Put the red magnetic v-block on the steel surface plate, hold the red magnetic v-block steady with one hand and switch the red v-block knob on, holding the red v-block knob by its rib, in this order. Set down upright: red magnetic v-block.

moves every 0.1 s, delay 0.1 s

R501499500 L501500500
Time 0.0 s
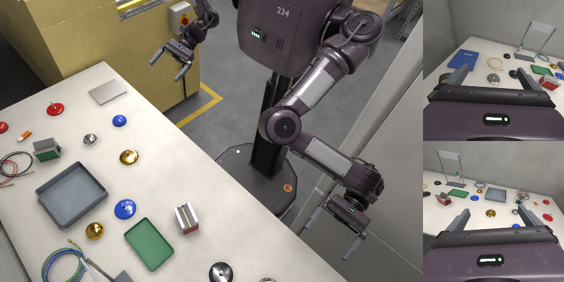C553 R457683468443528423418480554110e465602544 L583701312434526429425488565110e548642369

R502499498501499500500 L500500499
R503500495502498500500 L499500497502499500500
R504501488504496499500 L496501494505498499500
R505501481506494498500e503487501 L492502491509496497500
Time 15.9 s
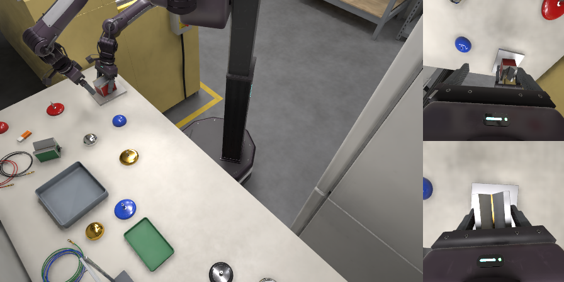C553 R372747513473591468424500564076e450656576 L368714481519595523423500564110e411606492

R515494516500500502500
R519492521500499505500
R522492524501498509500
R522492524502497514500e529510544
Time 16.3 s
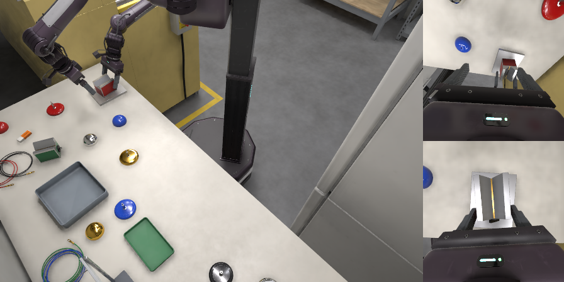C553 R380744522467589469423494563076e458661594 L368714481519595523423500564110e411606492

R519493519502496517500e529507539 L502499501
R514495513502496518460 L502501503
R508497507502496518460 L501504509
R503499503502496519460e505496513 L500508515
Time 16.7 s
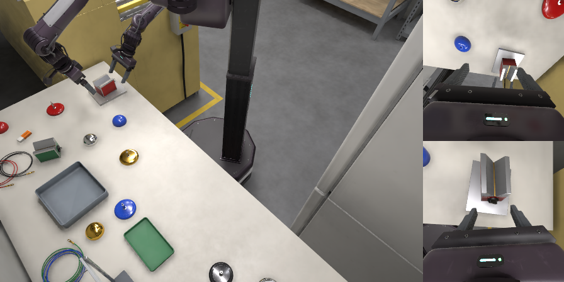C553 R386742528447579469424472558076e469663608 L369715483519595523423500564110e411606492

R501499501503496519500e496493508 L500512523
R500499500503496519500e490491504 L500516530
R500500500502496519460e487493498 L501518534
R501501500502496519500e487495492 L501519535
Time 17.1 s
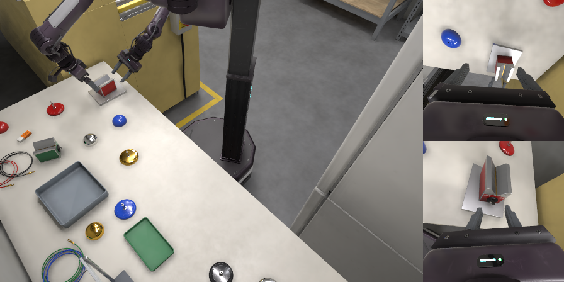C553 R386742528429562467432449552036e466660610 L368722495520595523423500564110e412611495

R501502500502496518500e488498486 L501516531
R500503500502496517500e489502482 L501512524e504518503
R500502500502497514500 L501508516
R501501500501498510500 L502505510
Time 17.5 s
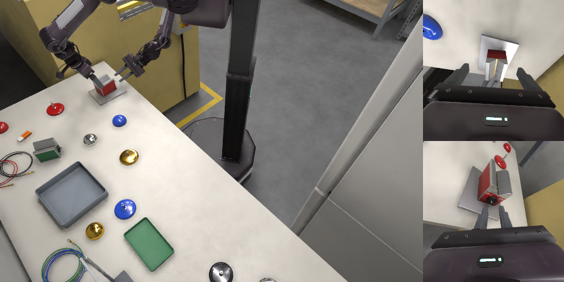C553 R386744528418544464444432546025e462660604 L368729506520595523423500564110e414617497

L501501504
L502500501
hold
hold
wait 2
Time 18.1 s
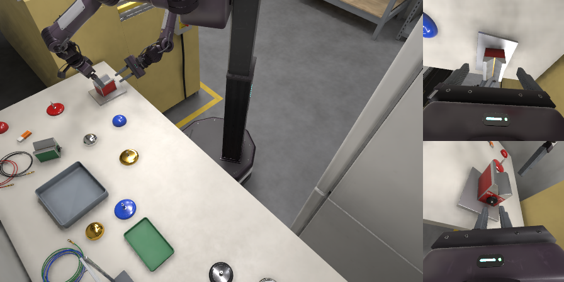C553 R386744528416541464446430546025e463661603 L368729507519595523423500564110e414618497

R499500499
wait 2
R501499500
hold
L501499500500500500464
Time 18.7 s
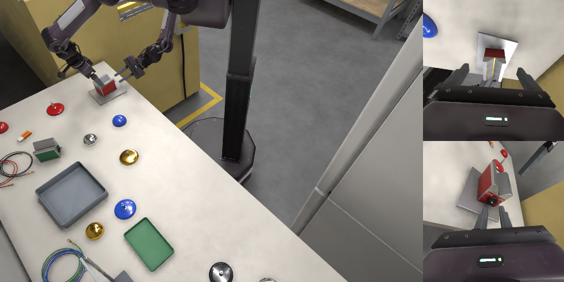C553 R385744528416541464446430546025e463662602 L368729507519595523423500564110e414618497

R500500499 L502502501
R499501498 L503506502
R497502496 L504514504e503518495
R495502494500499501500 L505522505500501501500e504526493
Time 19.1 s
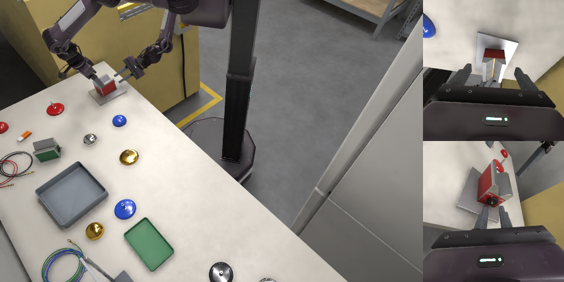C553 R384745527416541464446430546025e462662601 L368733508519595523423500564084e414621497

R495501493 L507527507e504530490
R496500494 L506526506e504530486
R497500496 L506521505e504525486
R498499497 L505513503e502517488
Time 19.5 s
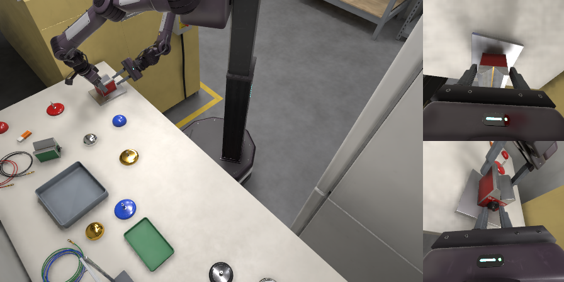C553 R382745525416540463446429546025e462663598 L370744511519595523424500565074e416632493

L504506502e501510491
Le500505494
hold
R501499500500500500475 L502498500500500500460
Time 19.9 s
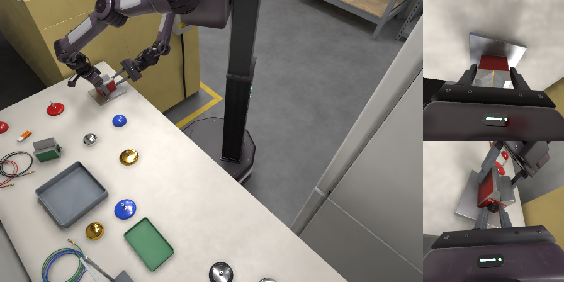C553 R382745524416540463446429546025e462663598 L370746512519596523424500565074e417634492

L502498500500500500460
R501499500 L503498499500500500460
hold
L502498500500500501490
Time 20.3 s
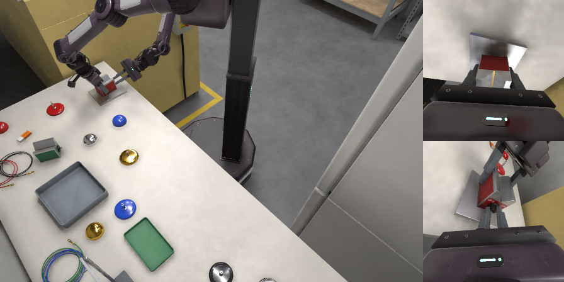C553 R382745524416540463446429546007e462663598 L370746511519595523424500565060e417634492

L502498500500500500490
L502498500500500500490
hold
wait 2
R501499500498500498500
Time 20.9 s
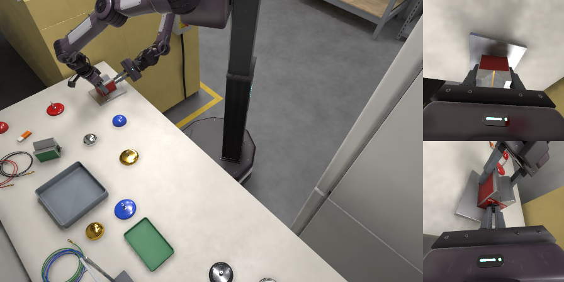C553 R382745524416540463446429546007e462663598 L370746511519595523424500565060e417634492

R501499500496500494500
R501499500492500490500
R501499500489500487500
R501499500488500486500
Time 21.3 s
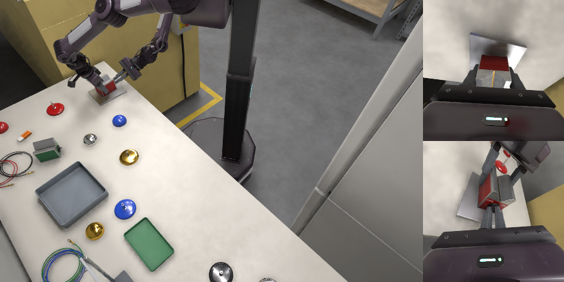C553 R382745524422547459437443553007e461660602 L370746511519595523424500565060e417634492

R501499500487500486500
R501499500487500485500
R501499500487500485500
R501499500487500485500
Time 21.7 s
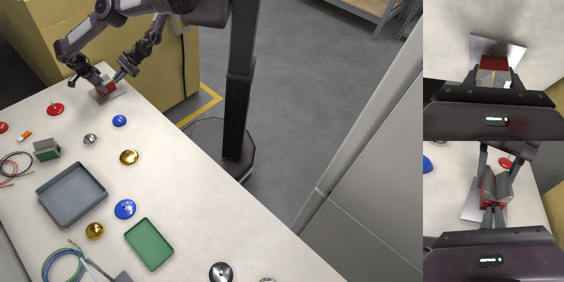C553 R382745524434554449427469561007e460657607 L370746511519595523424500565060e417634491

R501499500487500485500
R501499500488500485500
R501499500488501485500
R501499500487501485500
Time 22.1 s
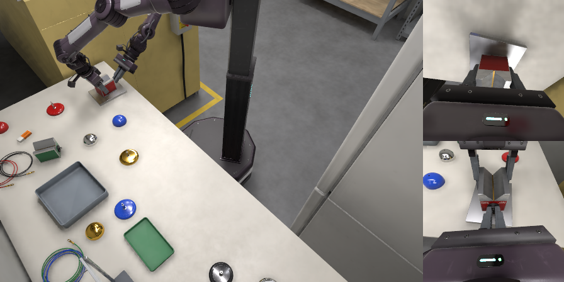C553 R382745524446558438423497564007e460656609 L370746511519595523424500565060e417634492

R501499500487500485500
R501499500487500486500
R501499500488501486500
R501499500488501485500
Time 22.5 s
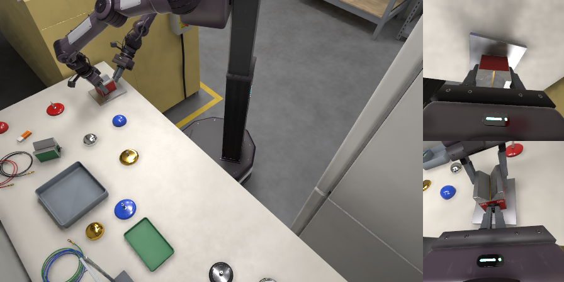C553 R382745524459555427426526562007e459656607 L370746511519595523424500565060e417634492

R501499500488500485500
R501500500488500485500
R501500500488500486500
R501500500488500486500
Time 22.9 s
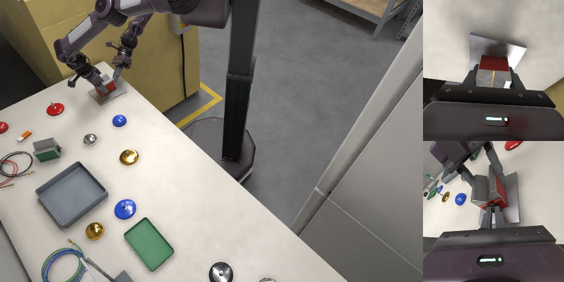C553 R382745524471548417435554554007e456657601 L370746511519596522424500565060e417634492

R500500500489500487500
R500500500492500490500
R501500500495500493500
hold
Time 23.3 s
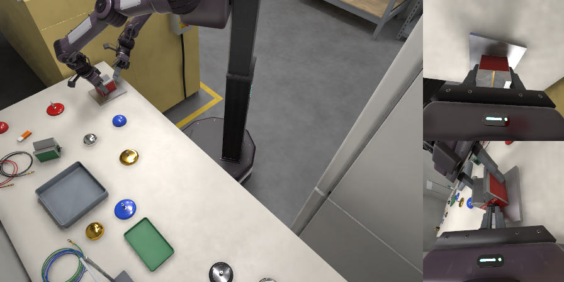C553 R382745524479540411446571545007e454658591 L370746511519595523424500565060e417634492

hold
hold
R502498500500500500500
hold
hold
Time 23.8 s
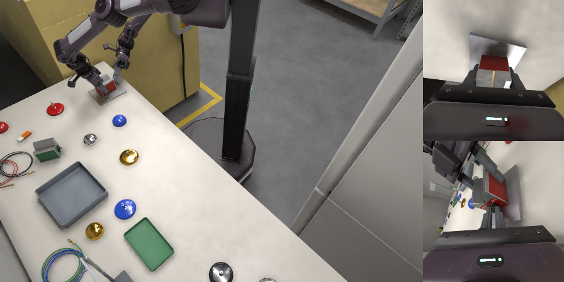C553 R382745524479540411446571545007e454658591 L370746511519595523424500565060e417634492

hold
R502498500500500500517 L502498500500500500518
hold
hold
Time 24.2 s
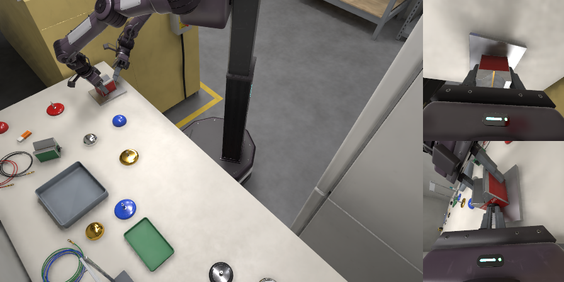C553 R382745524479540411446571545007e454658591 L370746511519595523424500565060e417634491

hold
hold
hold
R502498501 L503497499500500500532
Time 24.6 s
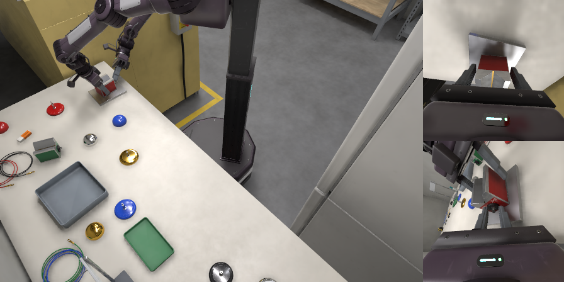C553 R382745524479540411446571545024e454658591 L370746512519595523424500565078e417634491

R504499504 L502492498
R508498508501500500536 L501484497
R514493514 L499475495
R517486520 L496466492
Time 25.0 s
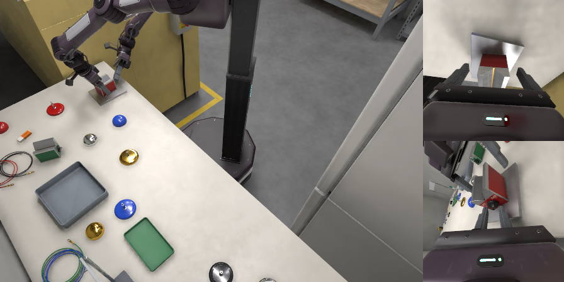C553 R384744528479541411446571545024e456657598 L369740510519595523424500565110e416629495

R520479523 L494458490
R520475522 L494457490
R517474517 L495461490
R512478511499500500500 L496468492
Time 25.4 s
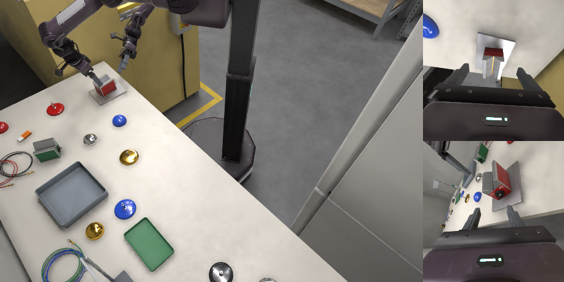C553 R392735537478541411446571546060e464653618 L366722506519596523424500565110e415617500

R507485505 L497478494e497485495
R503491502 L499488496500500500500e496489494
L501495498
hold
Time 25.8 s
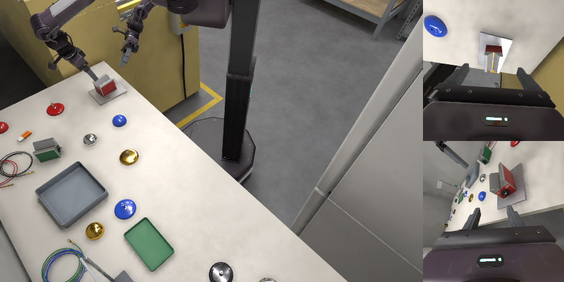C553 R394730539478540411446571545060e466651622 L365716504519596523424500565110e414612500

L502499500
hold
hold
hold
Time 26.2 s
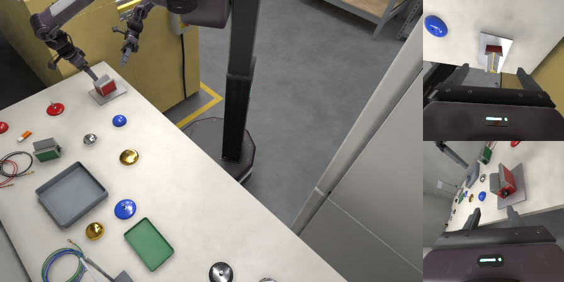C553 R394730539478540411446571545060e466651622 L365716504519596523424500565110e414612500

hold
hold
hold
hold
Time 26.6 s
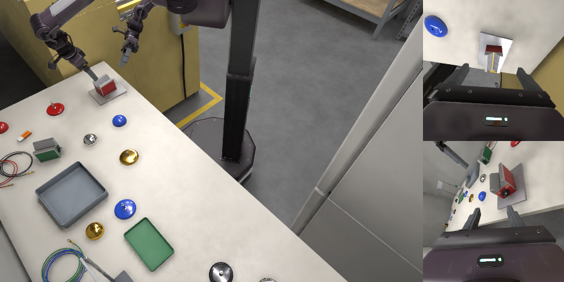C553 R394730539478540411446571545060e466651622 L365716504519596523424500565110e414612500

done
